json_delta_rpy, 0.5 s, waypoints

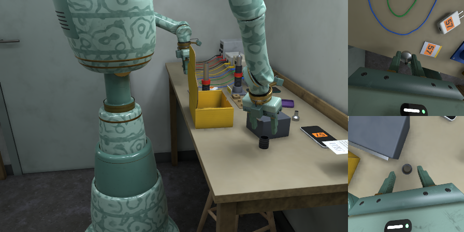R 303 -497 895, 33 9 -94, 30 -95 1, 59. L 465 202 910, 6 -2 -100, -32 -95 0, 28. Base. Camera -440 -1150 1346, 48 79 -39, 85 -53 -3

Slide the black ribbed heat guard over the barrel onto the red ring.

{"right": {"position": {"x": 9.3, "y": 1.1, "z": -45.4}, "rotation": {"roll": -0.1, "pitch": -0.5, "yaw": 0.0}}, "left": {"position": {"x": -0.1, "y": -0.1, "z": 0.1}, "rotation": {"roll": 0.0, "pitch": -0.1, "yaw": 0.0}, "grip": 0.16}, "base": {"forward": 0.0, "left": -0.1, "turn_left": 0.0}}
